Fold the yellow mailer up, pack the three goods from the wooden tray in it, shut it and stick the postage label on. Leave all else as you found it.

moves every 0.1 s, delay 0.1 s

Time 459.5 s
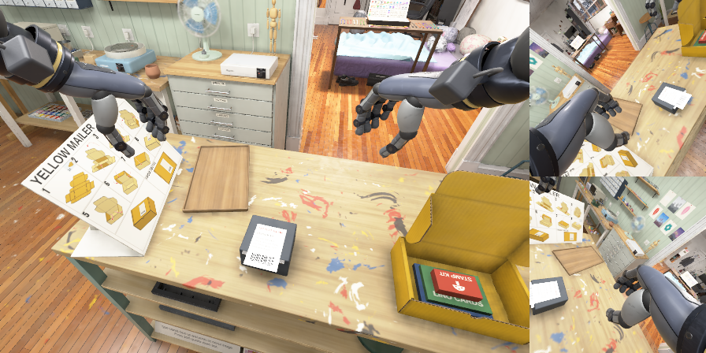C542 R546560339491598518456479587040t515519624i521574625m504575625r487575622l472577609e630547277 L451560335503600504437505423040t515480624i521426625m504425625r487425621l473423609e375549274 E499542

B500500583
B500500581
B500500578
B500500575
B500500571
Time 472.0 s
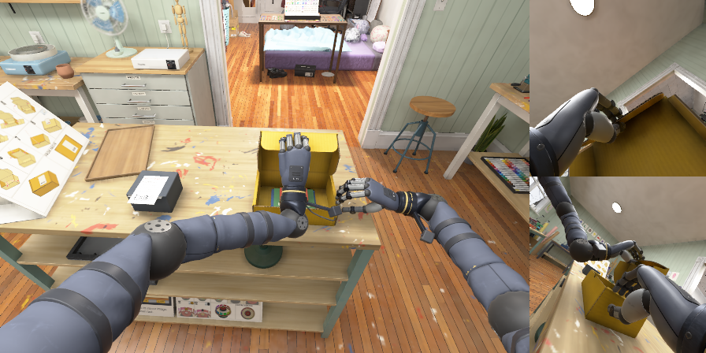C542 R556634369421559518442419512025t515527624i521566625m504568625r487568622l472569609e603608286 L524597392505501600500600499001t515461623i521446625m503446625r487447621l473443609e456594307 E499542

Ri500498500m501488497 L499513500489500501500t500501500i500502499m500503498r500500499l500497500e488510496
L500514500488500501500t500505500i499498498m500499497r500495500l500494500e488512495
L500515501487500501500t500515501i499490498m501491497r500487499l499487500
Ri500498500m501488496 L499515501486499501500t500509501i499497497m501499496r501493499l499496500
L499513502486499501500t500512501i499491498m502494497r501488498l500491500
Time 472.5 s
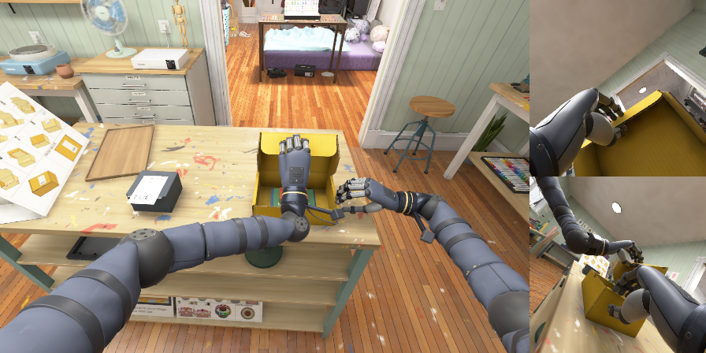C542 R556634369421559518443419512025t515527624i521566625m504568626r487568622l472569609e603608286 L524602390505518598499598482021t515469623i522435626m502432626r487437622l473434609e450598306 E499542

Rm501487496 L499512502485500501500t500505501i499494498m502497498r501494500
L499512503484500501500t500505501i499492499m503497498r500493500l500492500
L500511503485500501500t500504500i499493499m502498498r500495501l500493500
L500511506484500501500m501501499
Rm500487495 L500511508483500501500t500505500i500495500m500501500r500495500l500495500
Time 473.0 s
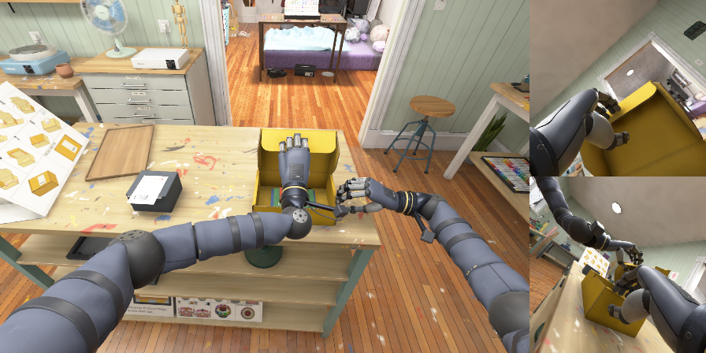C542 R556634368421559518443419512025t515527624i521566625m505568626r487568622l472569609e603608286 L524606389504541591498591459046t515481625i520421624m505419624r488424621l472423609e447598305 E499542

L500510510483500501500i501500502
Ri500499499m500486495 L500509510483500501500i501502502m500503501r500498500e502491505
L501507507489500501500m500505501
L501504504495500500500i500505501m499503501
Ri500499500 L500504503498500500500i500506500m499501501
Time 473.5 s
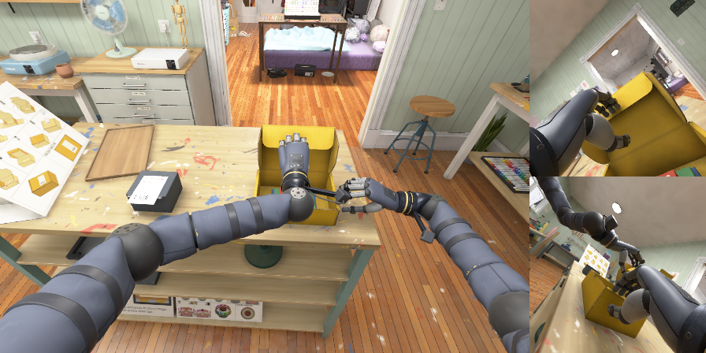C542 R556634368421559518443419512025t515527624i521566625m504567625r487568622l472569609e603608286 L524610392504563578497578437052t515486625i521416625m505420625r488420622l472418609e447596307 E499542

Li500506500
hold
Li500504500
Ri500499500m501486495
hold
L500501501t500502500i500499500m500497500r500498500l500497500
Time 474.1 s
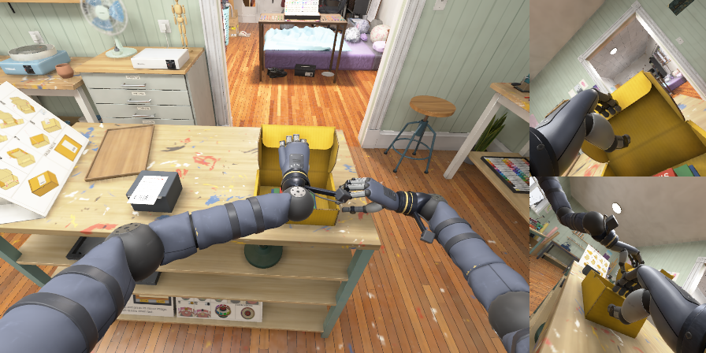C542 R556634368421559518443419512025t515527624i521567625m504568625r487568622l472569609e603608286 L524611392504564577497577436049t515486625i521422626m504421625r488420622l472418609e447596307 E499542

R500509500 L499494492496500500500i500497500
L499487484494500501500t500503500i500496500m499495500r500497500l500497500
Rm500485495 L499483481493500501500t500504500i500494500m499495500r500497500l500497500
Ri500499501 L499482483492500501500m499495500r500497500
L499480490490499500500t500504500i500495500m500494500r500496500l501497500e497486506
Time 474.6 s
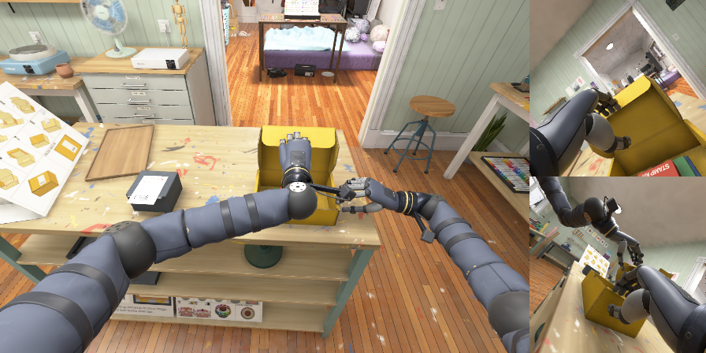C542 R556634368421559518443419512025t515527624i521566625m504567625r487568622l472569609e603608286 L523605385503570571497571430058t515489625i521417626m504415625r488417622l472414609e444595307 E499542

L500479497489499500500t500504500i500496500m500494500r500495500l501496500
L501478502489500501500t500505500i500495500m501497500r500495500
L501479504488500501500t500505500i500494500m501498500r500495500l500496499
Ri500500499 L501483506489500501500
L501489508490500501500t501505500i500496500m500497500r500496500l499495498
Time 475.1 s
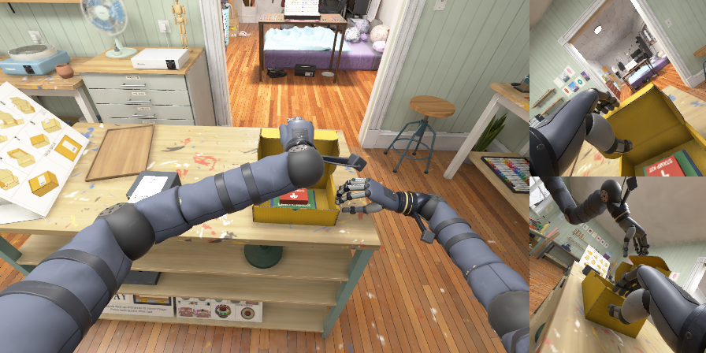C542 R556634368421559518443419512025t515527624i521567626m503567626r487568622l472569609e602608286 L523594383503583556497556417072t514496625i521409626m504409625r487409622l473409608e445587310 E499542

Rm501485494 L502494511490500501500r500497500l500497499
L501497514490500500500t500505500i500496500m500495500r500495500l500496498
L501499515490500500500e509485504
L501500515490500501500t500505500i500496500m500495500r500495500l500496498e508480505
L501502513490500501500i500497500e508481504
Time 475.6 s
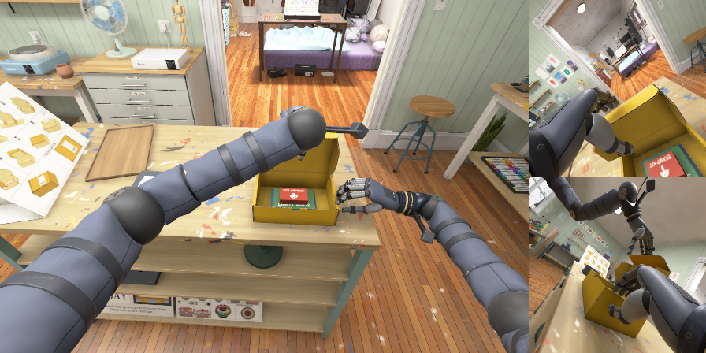C542 R556634368421559518443419512025t515527624i521567625m504567625r487568622l472569609e602608286 L523592388502592540496540408083t515502625i521404626m504404625r487403622l473406607e450580313 E499542

Rm501485495 L501503511490500500500t500504500i500496500m500496500r500496500l499494497e508484503
L501504509491500500500e507486502
L501505507492500501500t500504499i500496499m500495500r500495500l499495497e507488501
L501507505492500501500e506487501
L500508504491500500500t500504499i500497499m500496500r500496500l499494497e504486501
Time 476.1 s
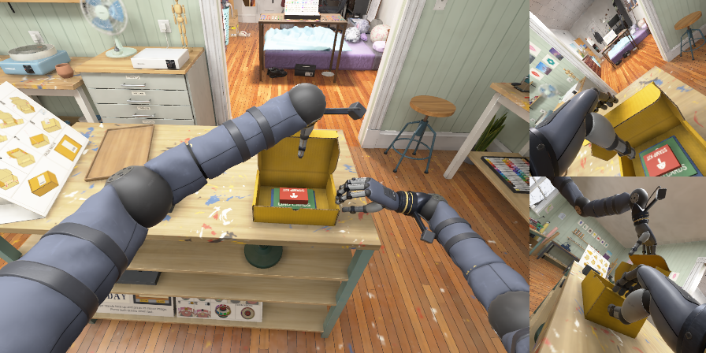C542 R556634368421559518443419512025t515527624i521567625m504567625r487568622l472569609e603608285 L524593391501597523496523403095t515508624i521398625m504398625r487397622l472402605e454571314 E499542

L500510501489500500500e506486501
L500511496487500501500m500499500l500496498e506485500
L500507488490500501500e498487501
L499503480493500500500e488491502
L498502476493500500500e486492502
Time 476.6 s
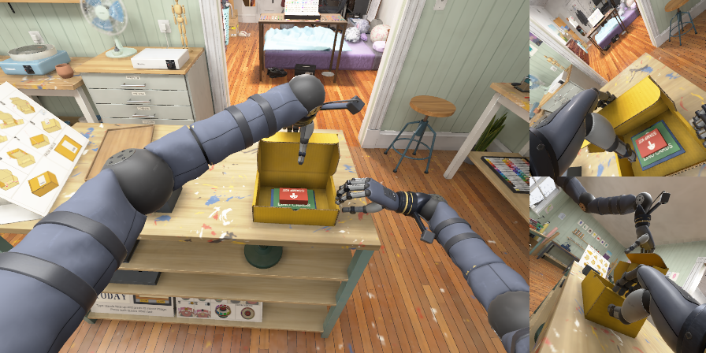C542 R556634368421558518443419512025t515527624i521567625m504567625r487568622l472569609e602608286 L524598387500600505496505400096t515511623i521395624m504395625r487394622l472396603e456563315 E499542

L498503476492500501500e488490501
L499504477491500501500e491487501
L499505479490500501500t500497501i500498500r500503500l500502501e495489501
L499505485490500501500i499500500r500504500l500503502e499493501
L500506491491500500500t500494502i500503501m500503501r500502500e502495500
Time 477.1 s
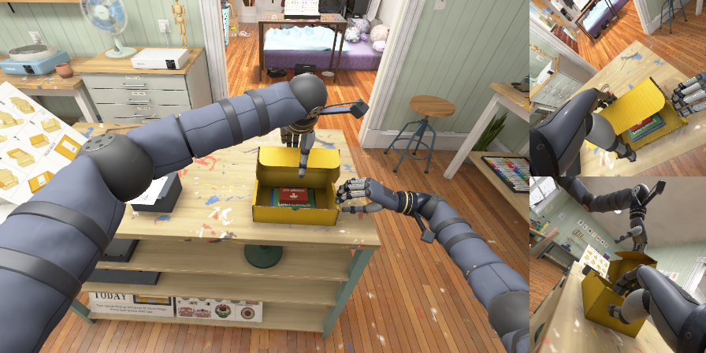C542 R556634368421558518443419512025t515527624i521567625m504567625r487568622l472569609e602608285 L523599374500600490496490401096t515510624i521393624m504393625r487395622l472398603e451558316 E499542

Rm501484494e499498501 L500506494493500500500i500503501e502495500
L500506495493500501500t500494501i500504501m500505500r500501500l500502501e503495499
L500506497494500501500i500503501l500502501
Rm500484494 L501505499495500500500t500497501i500502501m500504500l500502501
L500504501496500500500t500497501i500502501m500503500l500502501
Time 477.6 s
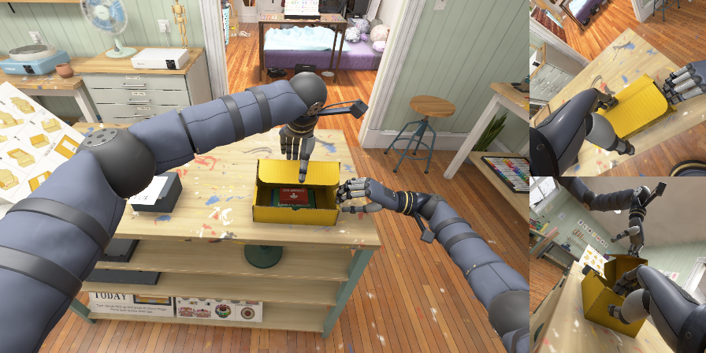C542 R556634368421558518443419512025t515527624i521567625m505567625r487568622l472569609e602608286 L523601370499598479496479402088t515502625i521399626m504398625r487397622l472401605e452556316 E499542

L500505501496500500500m500503500l500502501
Rm500484494 L501505502496500500500
L501505502497500501500
L500505502497500501500
L500505502496500500500
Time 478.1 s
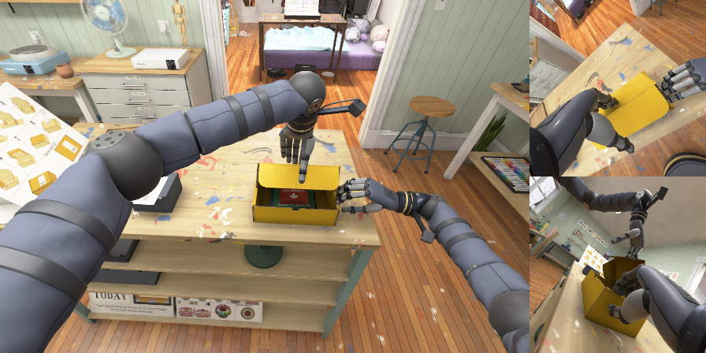C542 R556634368421559518443419512025t515527624i521567625m504567625r487568622l472569609e603608286 L523603370499596473496473404083t515500626i521402627m504401625r487398622l472403606e454557316 E499542

L500505502496500500500
L500505502497500500500
L501505502497500500500t500498500i500500499r500501500
L501504502497500501500t500497500i500501500m500501500
Lt500496500
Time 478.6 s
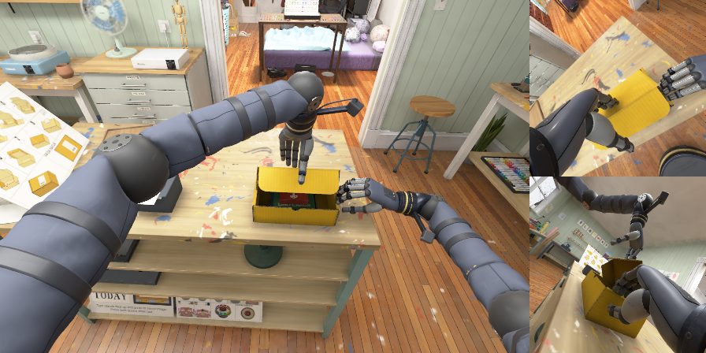C542 R556634368421559518443419512025t515527624i521567625m504567625r487568622l472569609e603608286 L523604370499595468496468405080t515498626i521404627m504401625r487398622l472403606e456558315 E499542

L500502501499500500500t500496500i500499500m500502500r500501500
Ri499499501 L500502501i500499500l500501500
L500502501499500500500t500498500i500501500m500502500r500501500
Lr500501500l500501500
Ri500499500 Lt500499500i500502500r500501500
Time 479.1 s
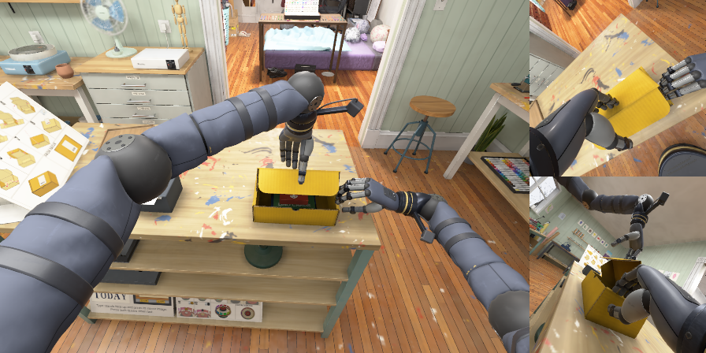C542 R556634368421559518443419512025t515527624i520567626m504567625r487568622l472569609e603608286 L523605370499594467496467406074t515493626i521404627m504404625r487399622l472404606e457558315 E499542

Lt500499500i500503500m500502500r500501500l500501501
Ri501499499 Lt500499500r500501500
Lt500499500r500501500
Lt500498499i500503500r500501500
L501502501502500500500t500502499i500501500m500501500l500501500
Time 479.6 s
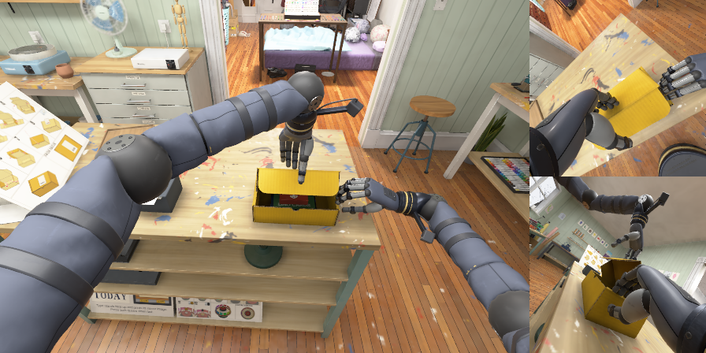C542 R556634368421558518443419512025t515527624i521567626m504567625r487568622l472569609e603608286 L523605370499594467496466406072t515492626i521405627m504404625r488401622l472405607e457558315 E499542

Rm501484495 L500504501509500500500t500499499i500503500m500502500r500501500
L500506500515500499500t500501500m500503500l500502501
L500507499517500499500t500496500i500505500m500504500r500501500l500502501
L500508499517499499500t500499500i500503500r500501500
L500508499518499499500t500501499l500502501e482501500
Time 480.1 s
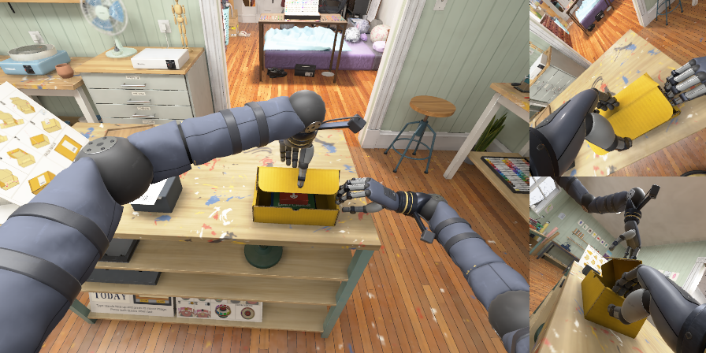C542 R556634368421558518443419512025t515527624i521567625m504567625r487568622l472569609e603608286 L523607370499599489496489401067t515490626i521408626m504408625r488402622l472408608e450559316 E499542

L500508499518500499500t500501499i500502499m500502500r500501500l500503501
L500507500517500499500t500500499
Rm500484494 L500508501517500499500t500497500i500503500m500503500r500501500l501503500
Ri500500499 L500508501518500499500t500496500i500505500m500504500r500501500l500504500
L500509501518500499500t500496500i500505500m500505500
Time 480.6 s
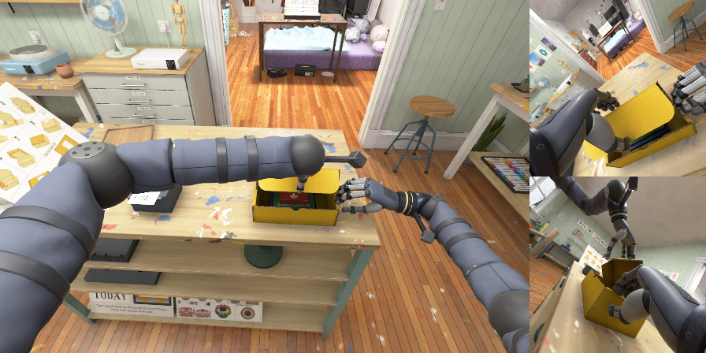C542 R556634368421558518443419512025t515527624i521567625m504567626r487568622l472569609e603608286 L523610371501597523496523403064t516490625i521411626m504411625r488403622l473412609e443561316 E499542

L500510502518500499500t500496500r500501500l500503500e498509499
L500511503518500500500t500496500i500504500m500504500l500503500e501510499
Ri500500501m501485494 L501514503518500500500t500495500i500504500m500504500r500501500l500503500e504513499
L501518501516500499500t500496499i500504500m500504500e506515499
L500519498509500499500t500496499i500504500m500504500r500501500l500502500e503516498
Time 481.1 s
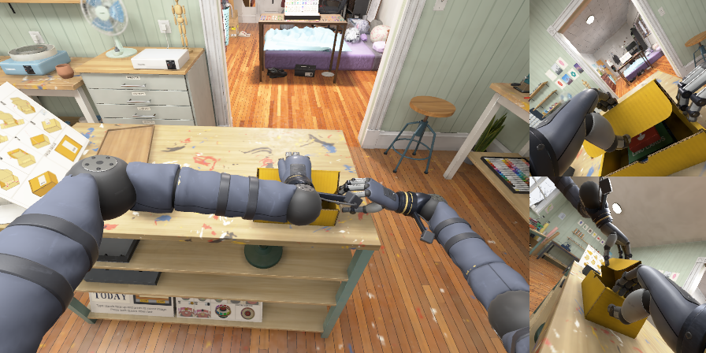C542 R556634368421558518443419512025t515527624i521567625m504567625r487568622l472569609e603608286 L523615372502584554497554416055t516486625i521416625m504416625r488404622l472418609e442566315 E499542

L500520497502500500500t500496499i500504500m500504500l500503500e502512498
L500520496495500501500t500496500i500505500m500504500r500501500
L500517496492499501500t500496500m500504500r500501500l500503500
L500511498494499501500t500495500i500504500m500504500
Li500504500m500504500r500501500l500503500
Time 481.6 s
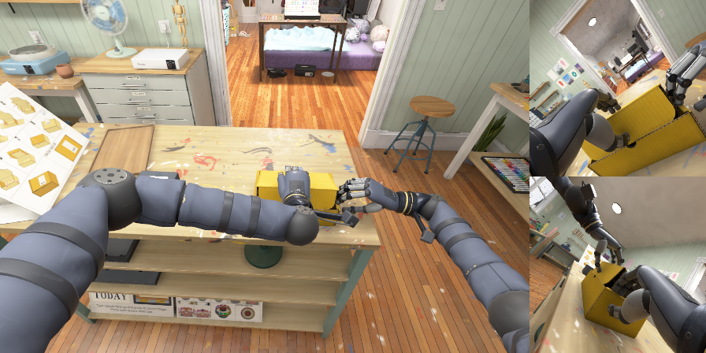C542 R556634368421559518443419512025t515527624i521567626m504567625r487568622l472569609e603608286 L523623369502585553497553415047t515482624i521420625m504420625r488405622l472422609e443572315 E499542

L500502502499500500500t500496500i500504500m500504500r500501500
Li500504500m500504500l500503500
R500507500 Lt500496499m500504499r500501500
R499499499 Lt500495499i500504499m500504499r500501500l500502500
R500492499 L500501502497500500500m500504499
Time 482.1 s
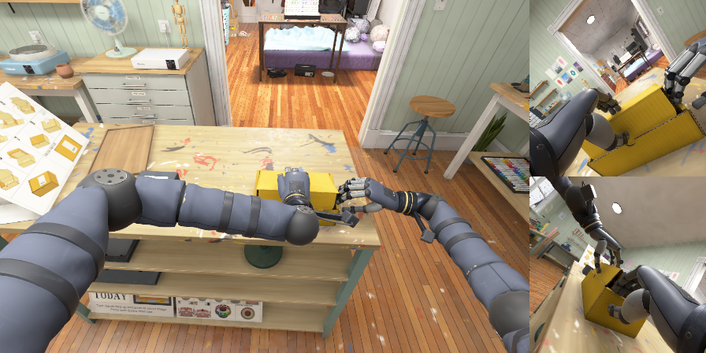C542 R556634368421559518442419512024t515527624i521566625m504566625r487568622l472569609e603608285 L523623368502585552497552415043t515480624i521422626m504422625r488406621l472425609e443572314 E499542

R503490499m500490495 L499501500491500501500r500501500
R509487499m499508503 L499500497485500501500t500495499i500502500r500501500
R520486498m499513505 L499500496483500501500i500502500
R531483498m500512505 L499501495482500501500i500503500m500504500r500501500l500501500e498492501
R537479498 L499504495482500501500t500499500r500501500e499492501
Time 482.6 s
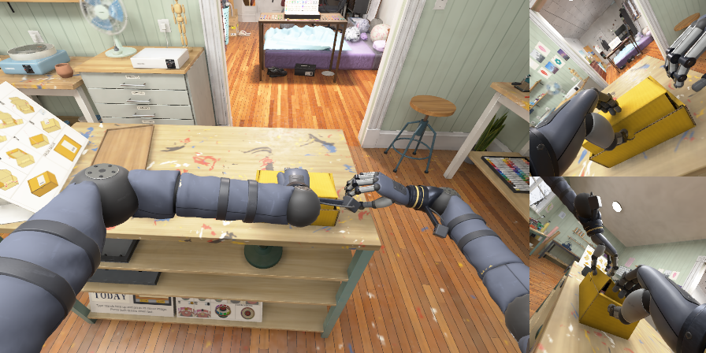C542 R562627367422560517441420513022t515527624i521566626m504563624r487568622l472569609e607606283 L522624366501595532496532405036t515475623i521425625m504423625r488408621l472426609e442570314 E499542

R534480498 L500506495482500501500r500501500
R519488499 L500505495487500500500t500497500i500502500m500504500r500501500l501497500
R505496500500499500500 L500503497t500505501i500500501m500502500r500513501
L499501500499500500500r499513500
Li500499500m499501500r499512500l500499500
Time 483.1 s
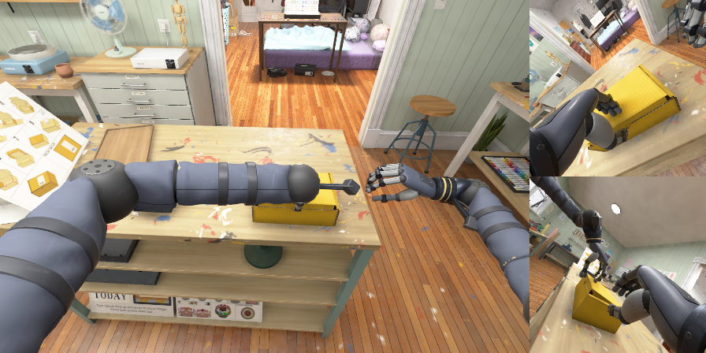C542 R573621367422560517441420513024t515527624i521566626m504566625r487568622l472569609e611601284 L522626363501599511496511401034t515476624i521427625m505426625r488415622l473424609e442568314 E499542

Lr500508499
L500501500499500500500t500502500i500499499m499500500r500504500l500499500
R500500500 L500509498493500500500i500499500m500499500
L500518495487500501500
L500515496489500501500
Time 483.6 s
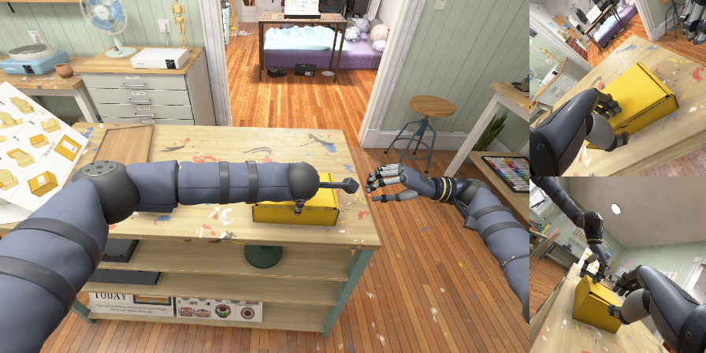C542 R573621367422560517441420512024t515527624i521566626m504566625r487568622l472569609e611601284 L522628363500600504496504400040t515481624i521426625m504425625r487425622l473423609e443569314 E499542

hold
hold
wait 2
Li501502501m500500501
R501501501
R502501501
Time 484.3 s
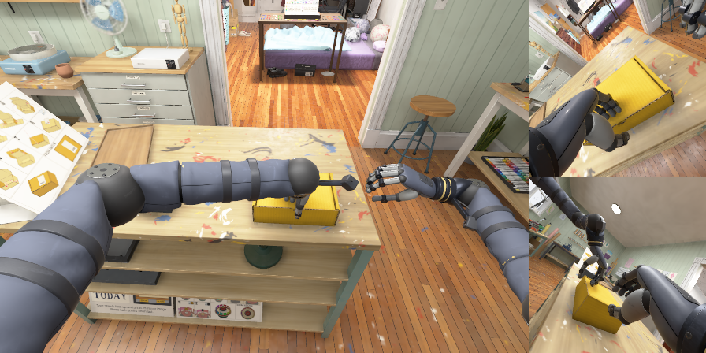C542 R573621367422560517441420512024t515527624i521566626m504566625r487568622l472569609e611601284 L522629362500600499496499400040t515481624i521425625m504426625r487425622l473423609e444570315 E499542

Li501502500
hold
Li501502500
hold
R499500501498502498500 L500502498m500499500
R497498501495507494500 L500493498
R495496501493511491500t500503500i500498500r500497500l500497500 L500483499i501503499
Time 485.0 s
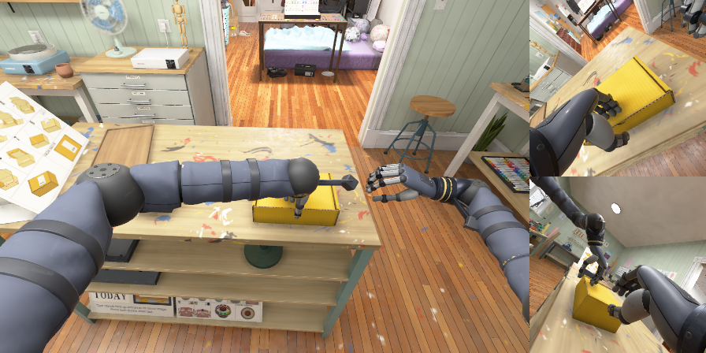C542 R573621367423561517440421514024t515527624i521566626m504566625r487568622l472569609e611601284 L522629362500600498496498400041t515481624i521425626m504426626r487425622l473423609e444570314 E499542

R494494500492513490500t501509498i500495499m500498499 L500476500i500500499
R493494500492513490500t500503500i500498500m500499500 L490478498502500500500i499499500e488486501
R493495501492512490500t500508498i500496499m500497500 L470488494507500500500e468489499
R492496501492512490500t499501501i500496501m500496501r500495500l501495500 L454494491511500499500
R492495501492512489500t500502500i500496500m500496500 L449497490512500499500
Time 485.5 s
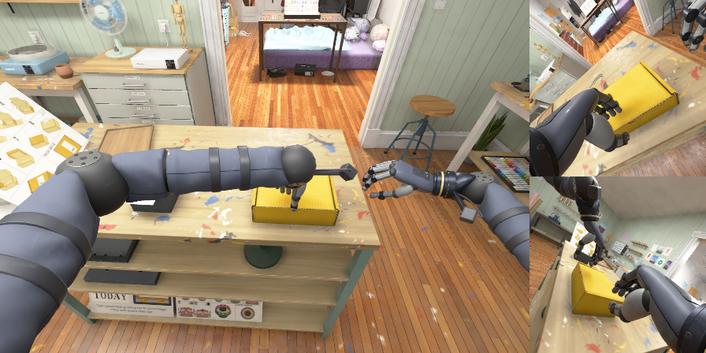C542 R570619368440577522433436538016t515533624i521563625m504565625r487565622l472567609e621597273 L516620361499600502496502400040t515481624i521426625m504425626r487425622l473423609e436564315 E499542

R492495501492512489500t500501501i500496500m500495500r500494500l500495500 L449497489511500499500
R494495501492512490500t500503501i500494500m500495500r500494500l500495500 L450497489511500499500e449499483
R494496502493513490500m500495500r500494500l500495500 L450497490512500500500e452498480
R494495502493513490500t500504500i500495500m500495500r500494500l500495500 L450497490512500500500e453500476
R493495502492512490500t500506500i500495500m500495500r500495500l500495500 L450498490511500499500e452502471
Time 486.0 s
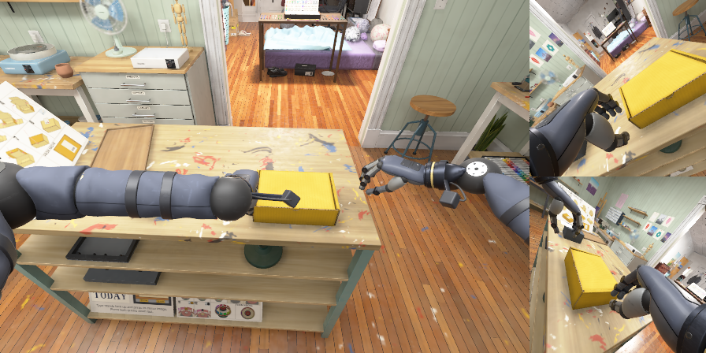C542 R568617368462590521434457561005t515537625i521555626m504557625r487556622l472559609e628587271 L490618356501597525496525403040t515481624i521426626m504425626r487425622l473423609e409564306 E499542

R493495502492512490500m500495500l500496500 L450498490511500499500e454503467
R493496502492512490500t501509497i499494498m500497499 L450498490512500500500t500498500i500502500m500501500r500501500l500502500e455502463
R493497502492512490500t502523490i498486494m500494497 L450498489512500500500t500494499i500504499m500503499e457503458
R493496503492512490500t503526488i498485494m500493497 L450498490511500500500t500499500i500501499m500501499e458502453
R494496503492513489500t503522490i499486494m500494497 L450498490511500499500i500499500m500501500e464502450
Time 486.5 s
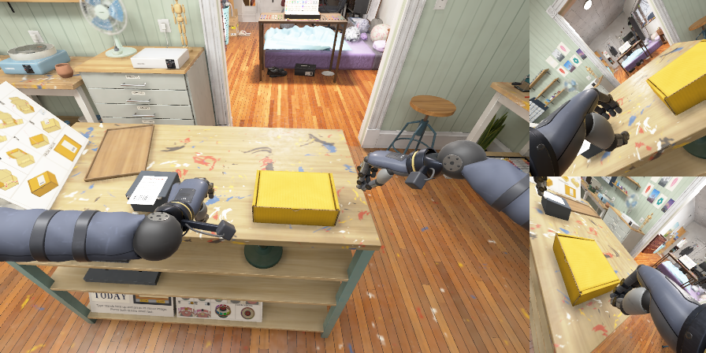C542 R565616369483598514443479580000t514544624i520552626m504551625r487551622l472553609e628580276 L463617350502589546496546411037t515479624i521428625m504426625r487426622l473425609e384566287 E499542

R495496502493511491500t503511496i501491497m500498499 L450498490512500499500e467500447
Rt502500499i503496499m500501500 L450498490512500499500
Ri502497499 L450497490512500499500
L451497490512500500500
Rm500499500 L450497491512500500500t500499500i500501500m500501500r500502500l500501500
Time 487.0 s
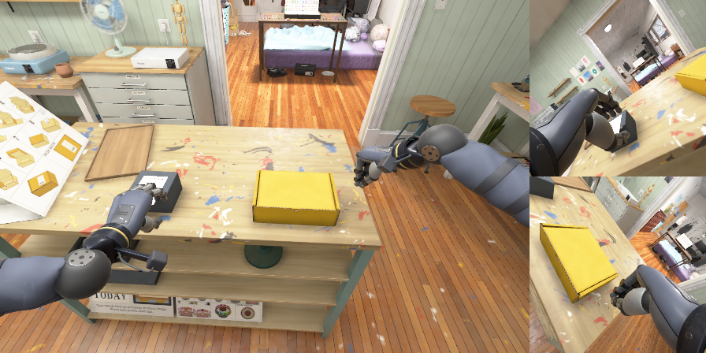C542 R564614370496600506454493588000t514543623i521552626m504551625r487551622l472553609e624578282 L436615345503577564497564423037t515479624i521427625m504427625r487426622l473425609e368565257 E499542

L450498491512500499500t500494499i500503499m500502499
L459499492510500499500t500499500i500501500m500501500
L479500496t500496500i500502500m500502500
Lt500502501i500499501m500500501
hold
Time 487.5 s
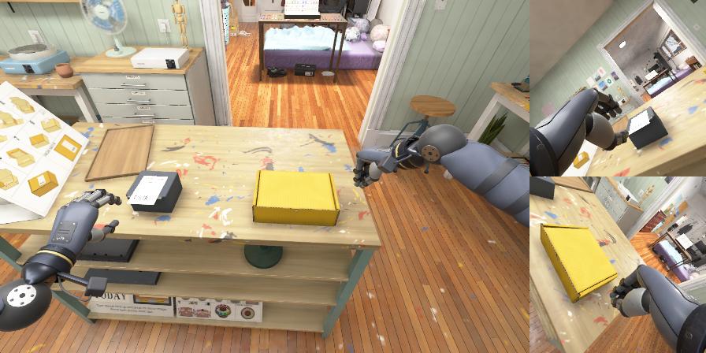C542 R564614370496600506454493588000t514542623i522552626m504551625r487551622l472553609e625578282 L414613341503564576497577436033t515476624i521429625m504429625r487428622l473426609e364562238 E499542

Lm500499500
hold
hold
R499499499 L501499499
hold
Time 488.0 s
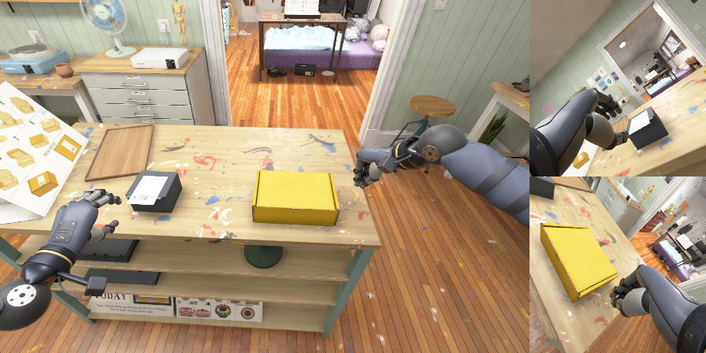C542 R563614370496600506454493588000t514542623i522552626m504551625r487551622l472553609e624578282 L414613341503564576497576436035t515478624i521428626m504428625r487428622l473426609e364562238 E499542

hold
Rt501503499
hold
L500502501
L500516511
L500533522
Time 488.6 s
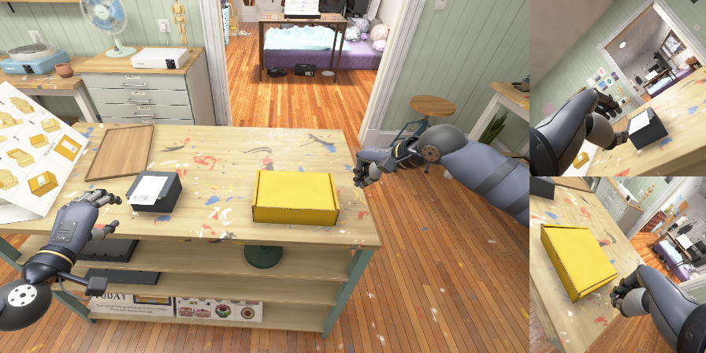C542 R563614370496600506454493588000t514542623i522552626m504551625r487551622l472553609e624578282 L415614342503564577497577436035t515478624i521428626m504428625r487428622l473426609e364562238 E499542

L500538527e508516538
L500533528e510515536
L500520526e509511528
Ri499497499 L501510524500500500500e508507522
Rt501504499 L502502522
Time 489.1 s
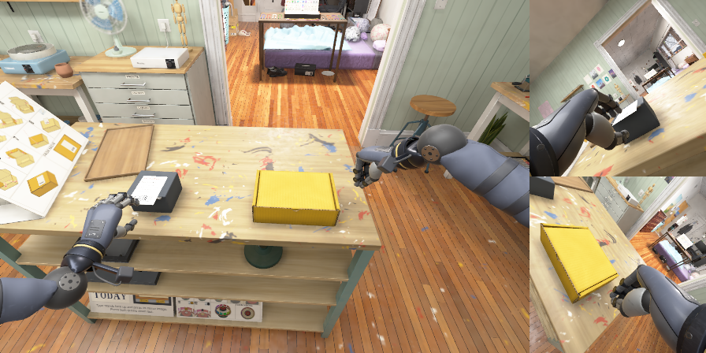C542 R563614369496600506454493588000t514542623i522552626m504551625r487551622l472553609e624578282 L415630356504564576497577436035t515478624i521428626m504428625r487428622l473426609e368570255 E499542

L502501520
L501500518
L500500516
Rm501500500 L501499510
Ri500497499
